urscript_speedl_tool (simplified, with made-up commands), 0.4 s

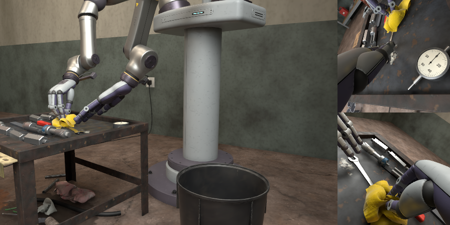R -401 172 1015, 5 98 -17, -35 -14 -93, 0, tips 17 45 137, 23 63 140, 5 60 140, -12 50 133. L -188 184 878, 3 97 -22, 99 -6 -12, 32, tips 61 -114 82, 33 -158 106, 5 -168 113, -22 -160 106. Camera 211, 0 15 99, 100 0 0

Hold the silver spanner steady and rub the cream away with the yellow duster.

right: speedl(in_tool([0.000, 0.000, 0.000, 0.00, 0.00, 0.00]), a=5)
right: rq_move(254)
right: set_thumb([0.000, 0.000, 0.000])
right: set_index([0.000, 0.000, 0.000])
right: set_middle([0.000, 0.000, 0.000])
right: set_ring([0.000, 0.000, 0.000])
left: speedl(in_tool([0.125, -0.087, -0.011, 0.06, 0.41, -0.26]), a=5)
left: rq_move(175)
left: set_thumb([0.000, 0.000, 0.000])
left: set_index([-0.001, -0.001, -0.003])
left: set_middle([0.000, 0.000, 0.000])
left: set_ring([0.000, 0.000, 0.000])
